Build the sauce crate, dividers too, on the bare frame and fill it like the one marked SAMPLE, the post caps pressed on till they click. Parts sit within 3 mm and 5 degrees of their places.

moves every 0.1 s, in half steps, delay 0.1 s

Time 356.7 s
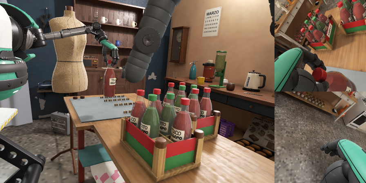C512 R516503285500600500600500496096t515488623i521606624m504606625r487607622l472604602e423474238 L465512510504600499406504535020t515472624i524436626m506436626r490457556l478458551e372490485

L542426414500480500500t502475491i498513495
L542426414500480500500t502473490i498514495m500514494
L542426414498480499500
L544430412498480499500t502471489i498515495m500515493
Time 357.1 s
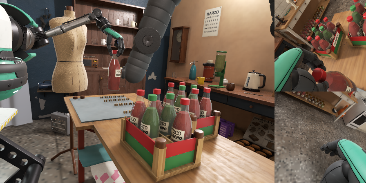C512 R516503285500600500600500496096t515488623i521606624m504606625r487607622l472604602e423474238 L475496490504600499402504519020t515471624i524436625m505436626r490457556l478458551e378489486

L545432411500480500500e559490509
Re497494500 L545436408500480500500e568482505
L546438406501478498500
L547448405500478500500
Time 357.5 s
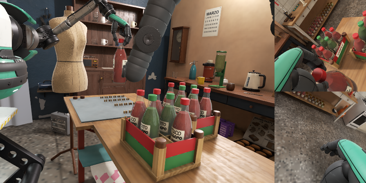C512 R516503285500600500600500496096t515488623i521606624m504606625r487607622l472604602e422473238 L483485474504600500400504507020t515471624i525437625m506436626r490457556l478458551e392486487

L549450402500478500500t502473490i497514496m500514494
L548456400500476500500
L549462399500476500500e589460474
L550468397500476500500t502474491i497513495
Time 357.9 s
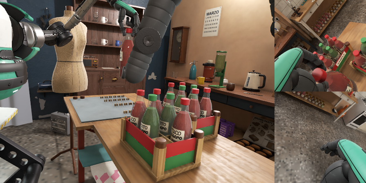C512 R516503285500600500600500496096t515488623i521606624m504606625r487607622l472604602e422473238 L493477454504600500401504490020t515471624i524436626m506436626r490457556l478458551e411480484

L550474397501476498500t502476491m500513494
L552480396500476497500t502477492i498512495
L552486396498476499500i498512496m500512495
L552490396500476500500t502475491m499513494e583458430
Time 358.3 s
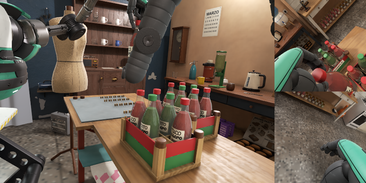C512 R516503285500600500600500496096t515488623i521606624m504606625r487607622l472604602e422473238 L504473433504600501404504473020t515472624i524436625m506436626r490457556l478458551e430472473

L550492394500476500500t502473491i497513496m499514494e571448423
L550496394501476498500e560444417
L548500397501476498500e555454414
L547512402501478498500e546458412
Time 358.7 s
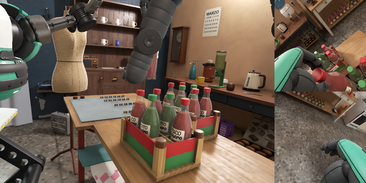C512 R516503285500600500600500496096t515488623i521606624m504606625r487607622l472604602e422474238 L514472411503600502410504457020t515471624i524436626m505436626r490457556l478458551e443462456

L544526412498480499500t502475491m500513494e540474420
L538540423498482499500t502476491i498513495e530480429
L529558441500484500500t502477492i498512496m500512495e524494447
L521570458501490498500e520504465
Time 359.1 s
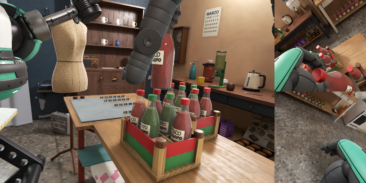C512 R516503285500600500600500496096t515488623i521606624m504606625r487607622l472604602e423474238 L523480393503600502417504445020t515471624i524436625m505436626r490457556l478458551e450458441

L513580474500494497500e519524489
L505586484498496499500e516532502
L501586493e511534511
L498578499e509530512
